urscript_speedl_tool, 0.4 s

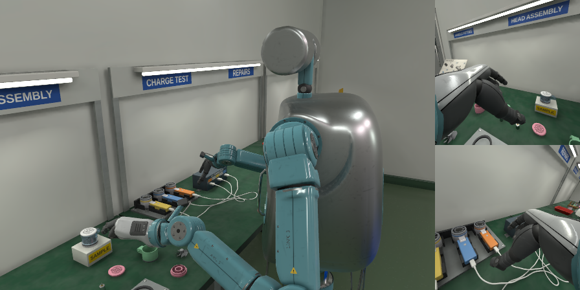R -85 511 1352, -54 82 16, 2 -18 98, 54, tips 16 1 124, 15 95 126, 6 43 74. L -257 450 764, -46 62 64, 89 39 26, 57, tips 15 3 125, 15 -96 125, 7 -44 74. Base. Camera 656, -1 26 96, 100 2 0

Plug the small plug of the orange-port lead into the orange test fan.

speedl(in_tool([0.028, -0.052, -0.068, 0.19, 0.39, -0.55]), a=5) # right
rq_move(104) # right
set_thumb([-0.005, -0.004, 0.000]) # right
set_index([0.000, 0.000, 0.000]) # right
set_middle([0.000, 0.000, 0.000]) # right
speedl(in_tool([0.000, 0.000, 0.000, 0.00, 0.00, 0.00]), a=5) # left
rq_move(103) # left
set_thumb([0.000, 0.000, 0.000]) # left
set_index([0.000, 0.000, 0.000]) # left
set_middle([0.000, 0.000, 0.000]) # left
set_base([0.000, 0.000, 0.000])
